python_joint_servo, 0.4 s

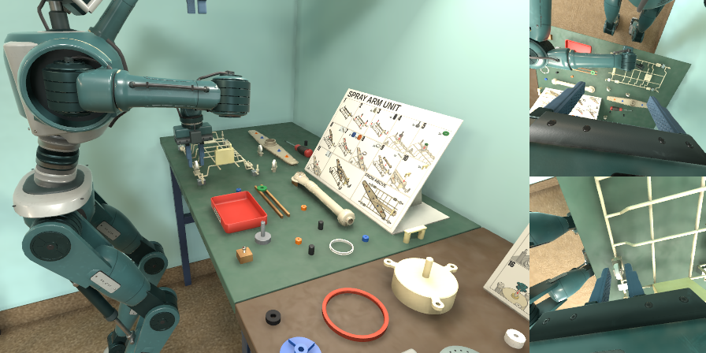R joints 85 14 -101 113 -100 80 10, 321 11 53, 1 0 -100, 100 1 1, 26. L joints 141 3 -93 65 -42 111 -109, 351 -27 493, 0 2 -100, -1 100 2, 110. Torso joints 388. Base. Camera 135 -998 466, 35 84 -42, 92 -39 0
right.servo_j([1.489, 0.238, -1.770, 1.974, -1.742, 1.401, 0.179])
right.gripper.move(0.026)
left.servo_j([2.468, 0.055, -1.616, 1.142, -0.728, 1.932, -1.907])
left.gripper.move(0.110)
torso.move(0.388)
base.move(0.000, 0.000, 0.000)

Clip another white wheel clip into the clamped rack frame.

right.servo_j([1.557, 0.256, -1.693, 1.980, -1.645, 1.460, 0.167])
right.gripper.move(0.029)
